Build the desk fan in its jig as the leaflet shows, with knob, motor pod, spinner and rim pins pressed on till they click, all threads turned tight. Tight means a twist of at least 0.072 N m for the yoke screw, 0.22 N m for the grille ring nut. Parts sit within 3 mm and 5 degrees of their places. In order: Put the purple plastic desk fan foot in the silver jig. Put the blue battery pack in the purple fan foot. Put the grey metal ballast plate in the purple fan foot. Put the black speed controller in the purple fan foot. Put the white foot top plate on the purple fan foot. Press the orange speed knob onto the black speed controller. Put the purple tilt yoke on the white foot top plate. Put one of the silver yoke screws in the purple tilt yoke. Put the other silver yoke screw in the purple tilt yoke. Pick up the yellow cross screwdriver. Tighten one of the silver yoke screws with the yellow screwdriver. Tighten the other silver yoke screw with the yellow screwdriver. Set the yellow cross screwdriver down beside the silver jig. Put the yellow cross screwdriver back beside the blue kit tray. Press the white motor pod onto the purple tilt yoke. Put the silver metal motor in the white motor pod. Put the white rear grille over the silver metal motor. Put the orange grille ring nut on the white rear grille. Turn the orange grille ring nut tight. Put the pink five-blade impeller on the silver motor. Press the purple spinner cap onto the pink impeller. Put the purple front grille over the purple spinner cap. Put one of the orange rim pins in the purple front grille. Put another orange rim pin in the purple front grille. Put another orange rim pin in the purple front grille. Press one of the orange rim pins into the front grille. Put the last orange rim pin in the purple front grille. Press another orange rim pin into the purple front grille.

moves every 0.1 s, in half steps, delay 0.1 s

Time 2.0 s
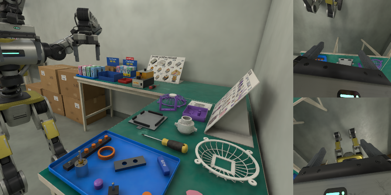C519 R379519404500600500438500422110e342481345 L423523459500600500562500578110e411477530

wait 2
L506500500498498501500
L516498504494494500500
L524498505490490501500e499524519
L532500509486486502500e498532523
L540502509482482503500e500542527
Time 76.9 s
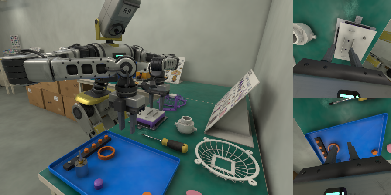C519 R487571364500600500585500448042e415520360 L516575426501600500413501549044e541525493

R515510464500528500500 L531466551500486500500
R518512458500534500500 L543468572500480500500
R520512454500536500500 L549468585501476501500
R520510451500538500500 L549470588501474501500
R520512451500538500500 L551478589501474501500
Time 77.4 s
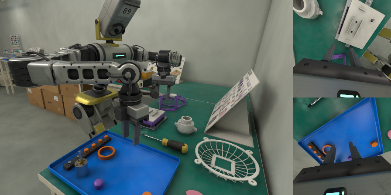C519 R492574352500600501565501424042e420521360 L527566444501600499405501532044e549522512

R519512453499536499500 L552488591501474501500
R520512454497536500500 L552494591501474501500
R520512454499536501500 L552498591500474500500
R519512453500536500500 L552500591500474500500
R519512453500536500500 L551500589503476500500
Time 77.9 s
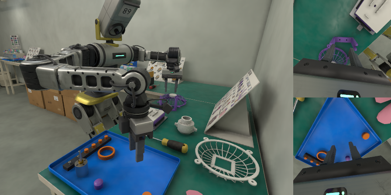C519 R497577340500600501536501407042e428523360 L541564468500600499400500509044e551521539

R519510453499538499500 L543500575503478500500
R521512453499538499500 L533502559501482501500
R520512451499536501500 L523502539500488500500
R521512453499536501500 L513500523
R519510455499534499500
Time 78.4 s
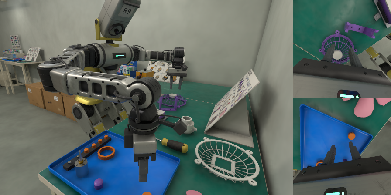C519 R502580327500600501503501400042e440524362 L549565482500600499400500495044e548521554

R515510461499530499500
R509506472500520500500 L500500500
R508504485499512501500
R503500492497506500500 L500500500500498500500
hold
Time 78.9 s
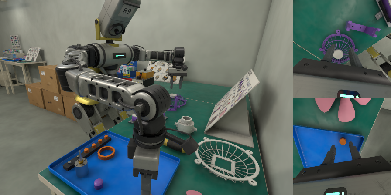C519 R505582320500600500485500401042e448524365 L549565483500600500400500495044e548521554

hold
hold
hold
R501520499
R502540496503500500500
R503546497
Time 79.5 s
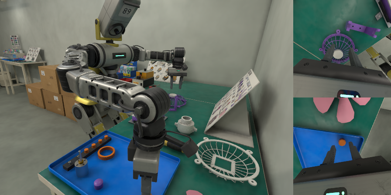C519 R505586320500600500485500401042e449526365 L549565483500600500400500494044e548521554

R501540499
R500528500
R499520499
hold
hold
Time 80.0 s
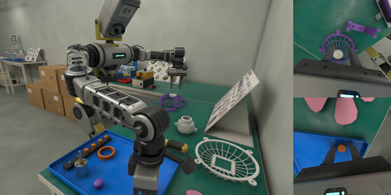C519 R505593320500600501485501401042e452529367 L549565483500600500400500494044e548521554

hold
R500500500500500500460
R500500500500500500460
R500500500500500500473
hold
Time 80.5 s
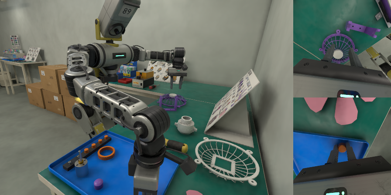C519 R505593320500600501485501401024e452529367 L549565483500600500400500494044e548521554

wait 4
R500492500
R500482500
R500468500e489480494
R500458506e482474489
R496454531
R494456561
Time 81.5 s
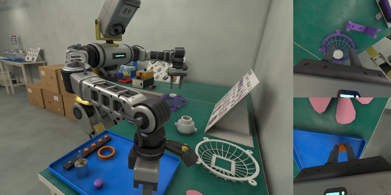C519 R505585321500600501485501401024e447525364 L549565483500600500400500494044e548521554

R493468583
R491482599
R491492607
R489492609
R491492607
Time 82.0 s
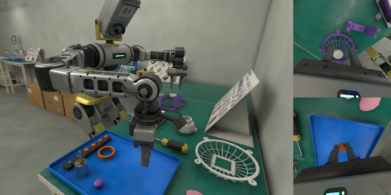C519 R503579345500600500485500401024e432524361 L549565483500600500400500494044e548521554

R491492607
R491492607e490494498
R491492607
R491490607
R491492607
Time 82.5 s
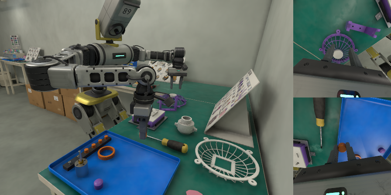C519 R501577373500600500485500401024e430524360 L549565483500600500400500494044e548521554

R491492607
R491492607
R492492606
R492492606
R491492604
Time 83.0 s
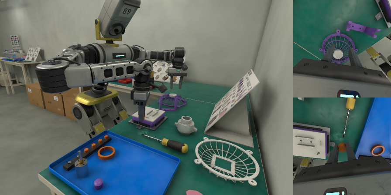C519 R498575401500600500485500401024e440526362 L549565483500600500400500494044e548521554

R489492603e562502519
R493500586e559500522
R494510563
R497516535
R500518514
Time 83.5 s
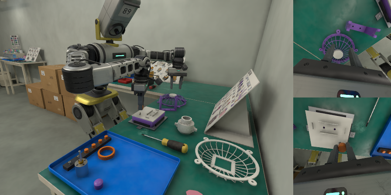C519 R496575424500600500485500401024e452527367 L549565483500600500400500494044e548521554

R500512503
hold
hold
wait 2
R500502500
R500506497
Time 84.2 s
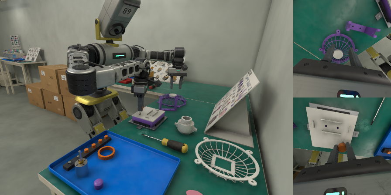C519 R496577424500600501485501401024e452528367 L549565483500600500400500494044e548521554

R499508496
R499508496
R499510499
R499510499
R500510500
